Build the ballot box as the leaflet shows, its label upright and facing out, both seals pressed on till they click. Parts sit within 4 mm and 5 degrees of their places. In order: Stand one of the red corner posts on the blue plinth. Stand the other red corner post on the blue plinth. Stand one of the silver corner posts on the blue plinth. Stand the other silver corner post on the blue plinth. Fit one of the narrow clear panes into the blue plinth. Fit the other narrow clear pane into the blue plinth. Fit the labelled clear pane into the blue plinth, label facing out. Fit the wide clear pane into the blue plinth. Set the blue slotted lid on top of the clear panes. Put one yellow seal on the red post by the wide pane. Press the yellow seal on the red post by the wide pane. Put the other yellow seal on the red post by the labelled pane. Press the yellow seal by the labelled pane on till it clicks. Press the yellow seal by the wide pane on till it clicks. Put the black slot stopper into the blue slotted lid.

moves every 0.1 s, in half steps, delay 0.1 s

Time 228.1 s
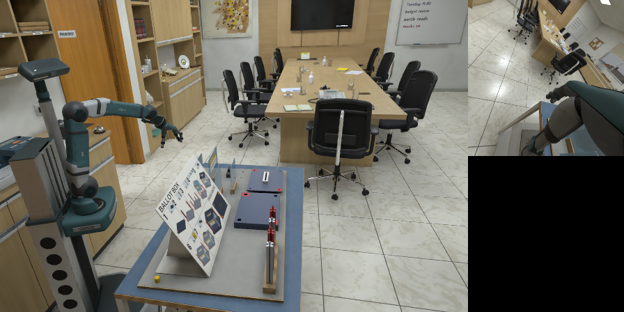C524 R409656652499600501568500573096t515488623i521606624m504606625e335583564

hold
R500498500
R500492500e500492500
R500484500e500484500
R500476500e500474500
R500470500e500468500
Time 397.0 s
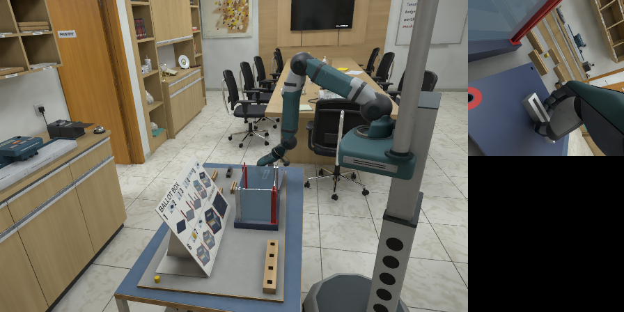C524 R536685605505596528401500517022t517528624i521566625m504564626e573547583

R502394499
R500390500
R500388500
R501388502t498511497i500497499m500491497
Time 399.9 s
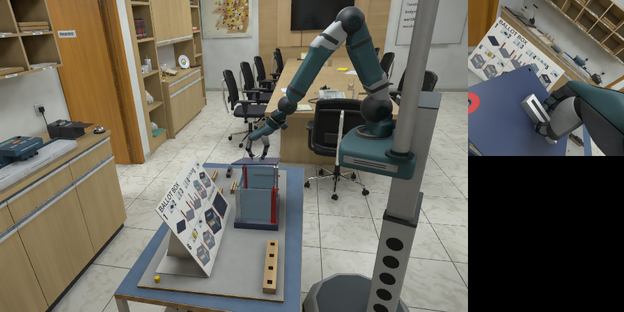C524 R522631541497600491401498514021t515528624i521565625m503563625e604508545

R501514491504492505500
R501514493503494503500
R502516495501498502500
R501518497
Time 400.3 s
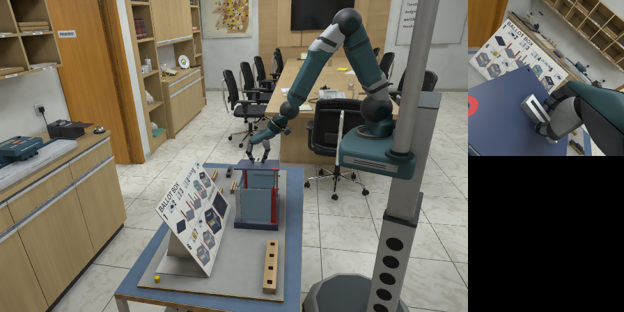C524 R522635539494600494400495508021t515527624i521565624m503563625e601509544

R499522498
R500526496
R499526492498500501500
R499522492
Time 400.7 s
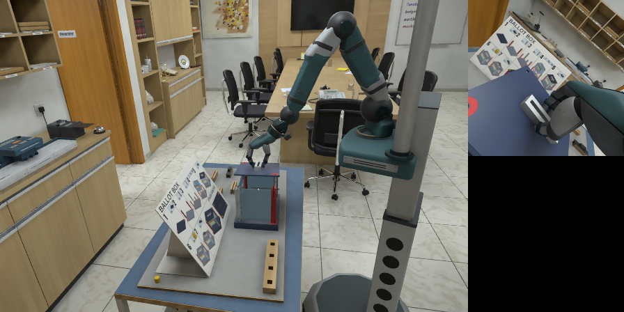C524 R522640539494600494400494508021t515527624i521565624m503563625e597512544

R500512496
hold
hold
hold
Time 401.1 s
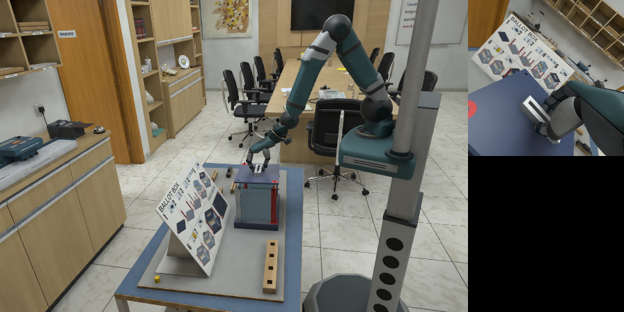C524 R522643538493600493400494508021t515527624i521565624m503562625e593514544

hold
R499502498498502501500
R497504497
R497510497498502501500
R498514496
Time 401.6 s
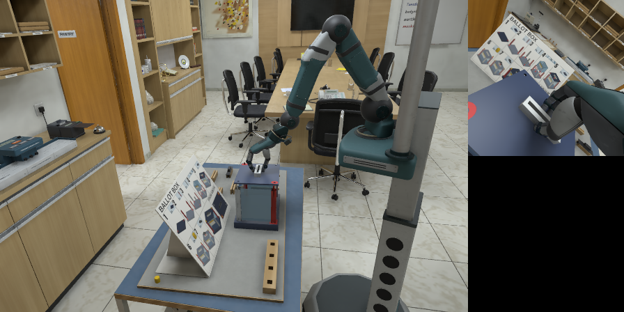C524 R522644538493599492401494509021t514527624i521565624m503562625e593514544

R500516496
R500512496
R501506497
R502502499t500512497i500499500m501491497
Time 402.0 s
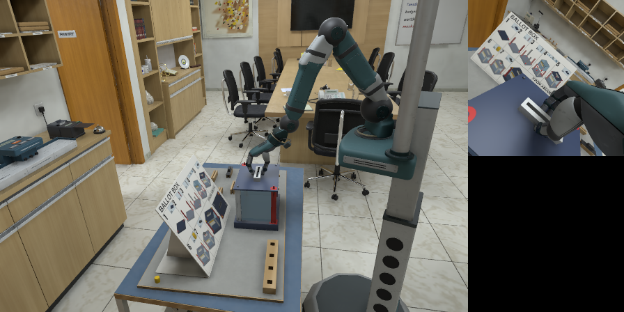C524 R522647537493599491401493509021t514527624i521565624m504562625e590516543

R502502499499500498500
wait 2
R500504500t500509498m501493498
Rt500503499i500499500m500497499
Rt500499500i500501500m500501500
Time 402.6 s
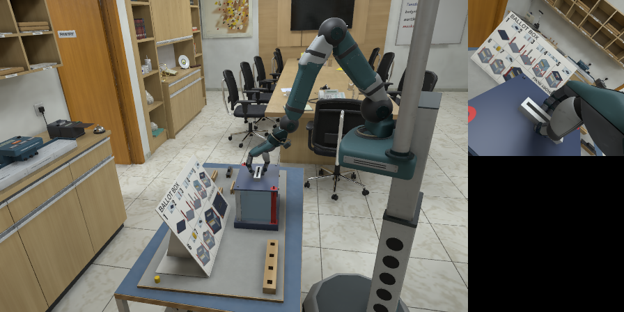C524 R522647537493599491401494509022t514527624i521565625m504563625e590516543

Rt500497500i500504500m500503500
Rt500496500i500505500m500504500
Ri500503500
Rm500505500
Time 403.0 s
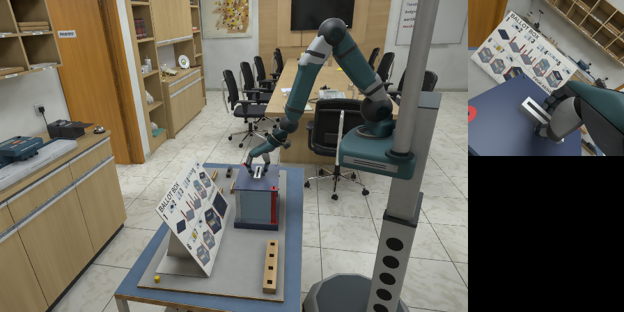C524 R522648537493599491401494509029t514523624i521569625m504566625e589516543

Rt501500500
R500496500i500501500
R500476500
R496458506501500502500i500501501
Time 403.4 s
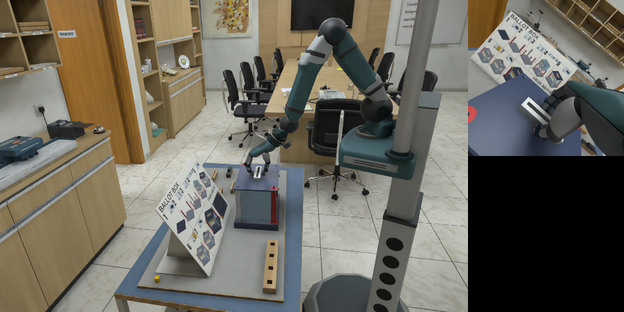C524 R522647537493599491401494509032t515523624i521570625m504570625e589516543

R476454527507498501500
R453462549513496499500
R436482565517494499500
R431496574519492499500
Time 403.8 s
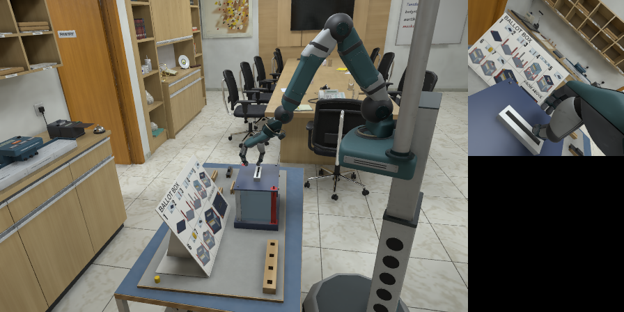C524 R515638544493600497400493507033t515523624i521571626m504570625e595513545

R428502577519492499500
R428502577519492499500
R428502577517492499500
R426502578517492499500
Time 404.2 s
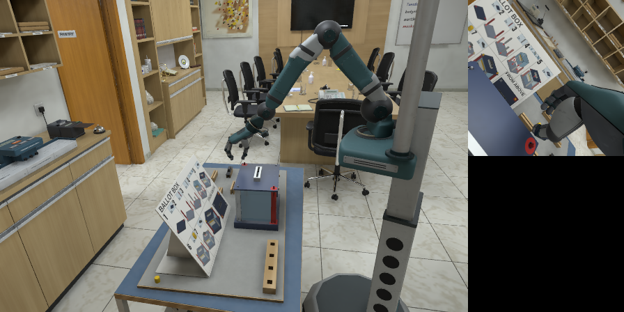C524 R499638560494599511400494500033t515523624i521571626m504570625e587518550

R425502576517492499500
R427502575517490499500
R426504574517490499500
R426512572515490500500
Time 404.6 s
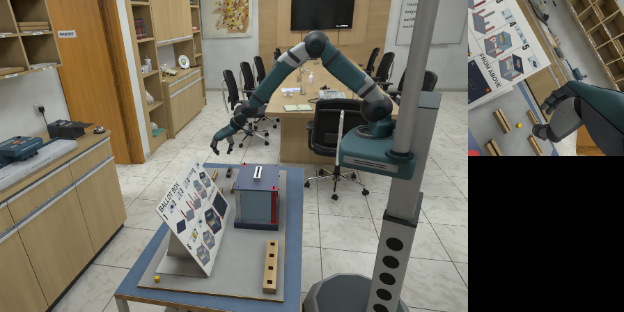C524 R483639576495597523400496493033t515523624i521571626m504570625e579526556

R432534565514492498500
R443556556513492499500
R461580538509494501500
R478596520
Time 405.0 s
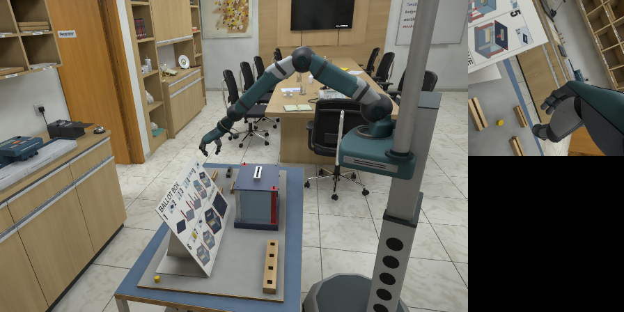C524 R469648590495595531401499486033t515523624i521571626m504570625e569540562

R492604508
R499604503501500502500
R502600499
R503590497
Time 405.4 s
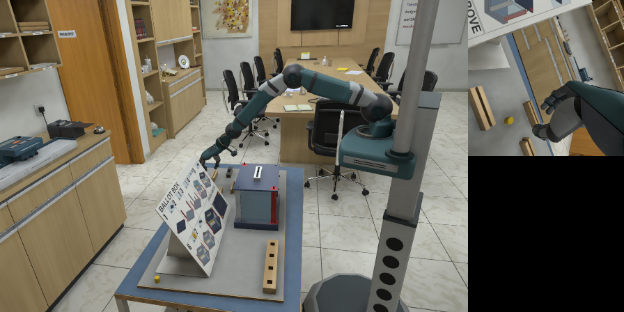C524 R468669592494594533401499486033t515523624i521571626m504570625e561556565

R501568497
R501546497
R502522499
hold
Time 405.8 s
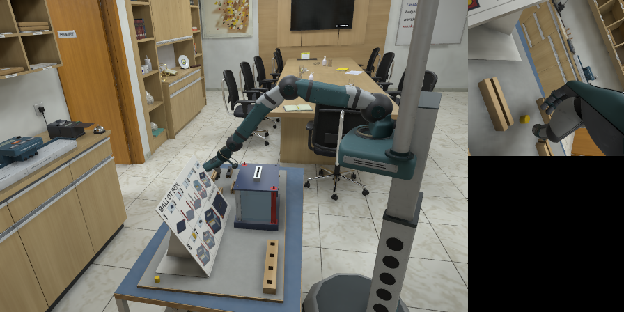C524 R468683591494594533401499486033t515523624i521571626m504570625e558568566

R500500500
hold
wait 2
R500516500
R502532499
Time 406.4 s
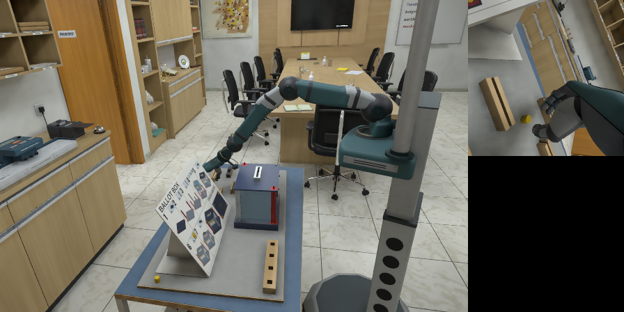C524 R468683591494594533401498486033t515523624i521571626m504570625e558568566

R502544499
R502546499
R502540499
R502530499
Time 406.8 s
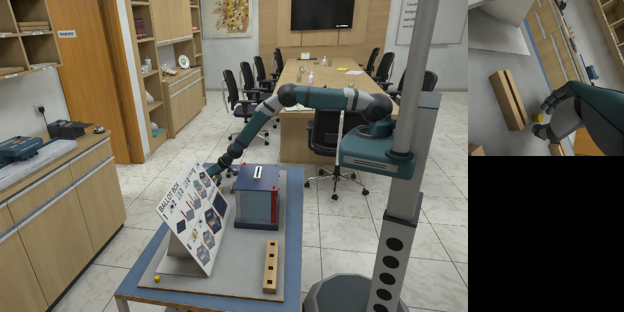C524 R468692591494594533401499486033t515523624i521571626m504570625e556575566

R502516499
hold
Ri501501500
hold
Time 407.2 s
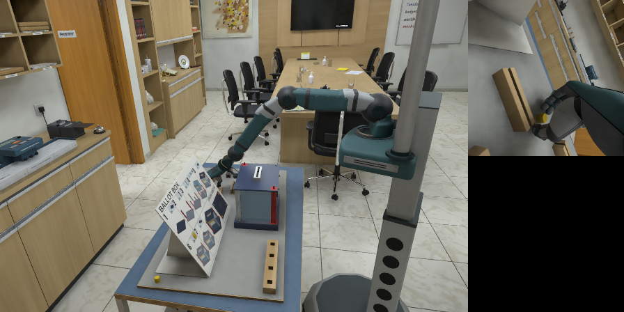C524 R468694591493594533401498486032t515523624i520570625m504570625e556578566

Ri501502500
hold
Rt500504500i501497500m500495500
hold
Rm500495500
Rt500504500i500496500m500495500
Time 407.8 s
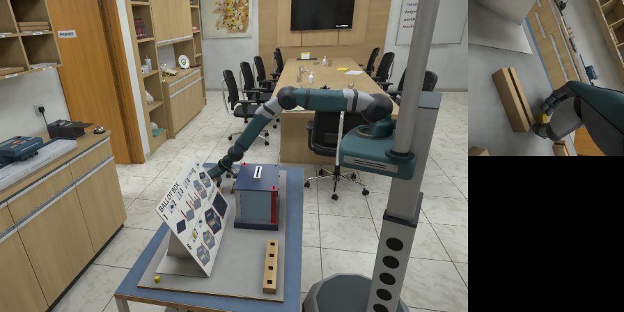C524 R468694591493594533401497486026t515526624i521569625m504566625e556578566

Rm500495500
Rt500503500m500495500
Rt500503500i501495500m500495500
Rt500503500m500495500
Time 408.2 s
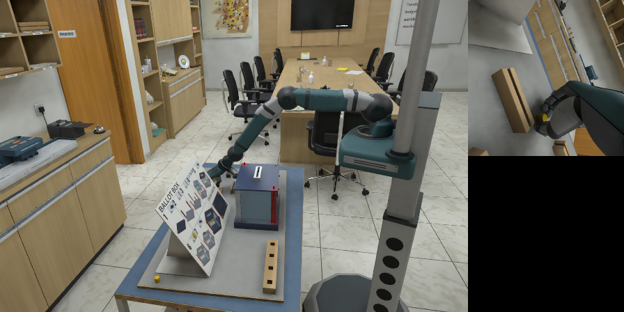C524 R468694591493594533401497486020t515530624i520568625m504560625e556578566

Rt500503500i501495500m500495500
Rt500499500i501493499m500500499
hold
Ri500492499
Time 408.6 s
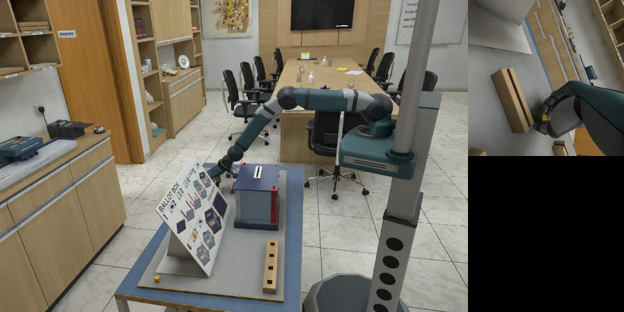C524 R467694591493594533401497486018t515530624i521567626m504558626e556578566

hold
Ri500492499
Ri500491499
Ri501490499
Ri501489498
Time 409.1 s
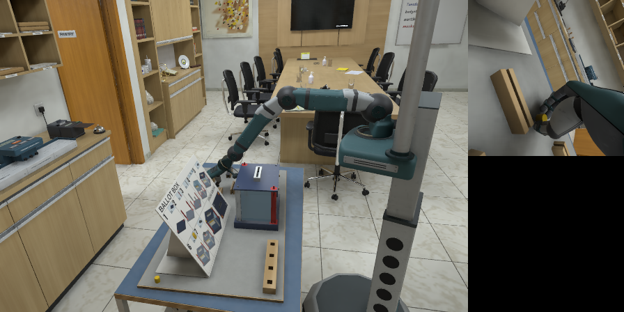C524 R467694591492594533401497486018t515529624i521566627m504559625e556578566

Ri501488498
Ri500487498
hold
Rt500501500
Rt500506499i499488496m500498500
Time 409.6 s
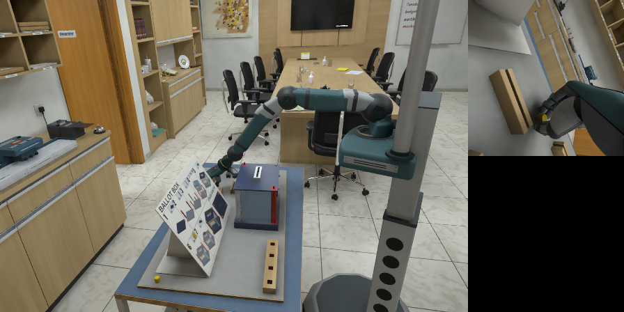C524 R467693591492594533401497486016t515529624i521563628m504559625e556578566

Rt501511497i499485495m500497499
Rt501513496i499484494m500495498
R510510503i500487496
R510494503t500511497i500487495
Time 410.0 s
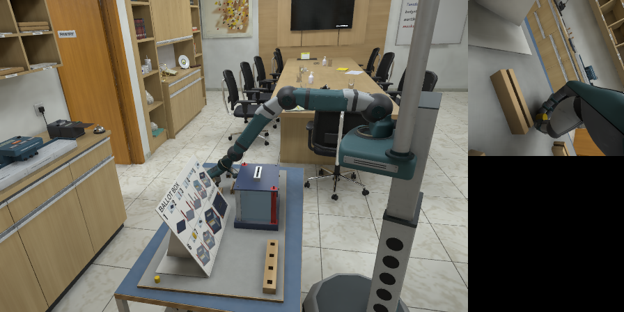C524 R467694591492594533401497486011t516533624i521559627m504558625e556578566

R507474501m501495498
R501442502t500509498i499493497
R501422502t501508498i499497499
R501410502
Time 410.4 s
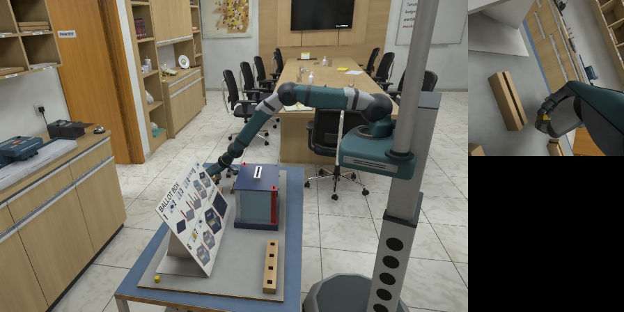C524 R468688591494594533401498486009t515532624i522554625m504558625e557572566

R501406502
R498406501t501510497i499495498
R498406501t501512497i499494498
R500404500m500494498
